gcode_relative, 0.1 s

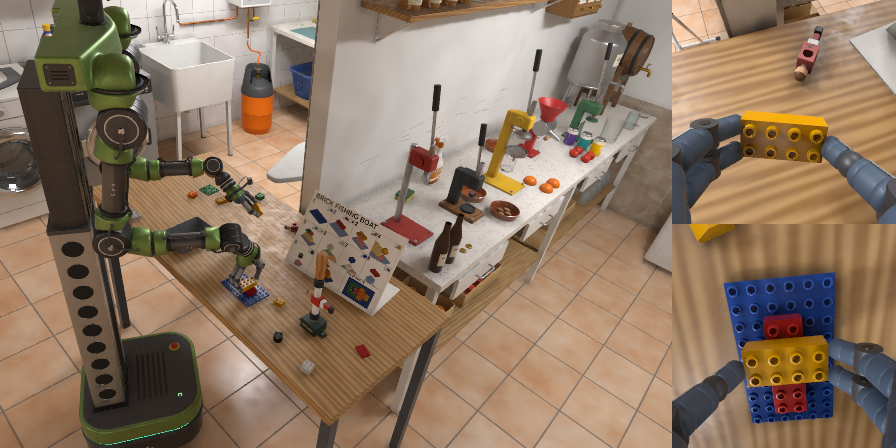R 414 -213 51, 0 -1 -100, -90 -44 0, 62, tips 0 -38 144, 12 41 146, -12 41 146. L 509 131 115, 66 5 -75, 3 -100 -4, 57, tips 0 36 144, 12 -38 147, -12 -38 146. Base. Camera 133 -1497 1259, 34 74 -58, 93 -33 12

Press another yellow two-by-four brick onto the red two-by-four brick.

T1 G91 G1 X2.3 Y-3.1 Z13.7 A0.6 B-2.9 C1.6 S69.8
T1 M100 (thumb) 0.0 -4.2 0.1
T1 M100 (index) 0.0 2.3 0.0
T1 M100 (middle) 0.0 2.3 0.0
T2 G91 G1 X-8.0 Y-23.9 Z-1.6 A0.5 B0.6 C-5.4 S42.2
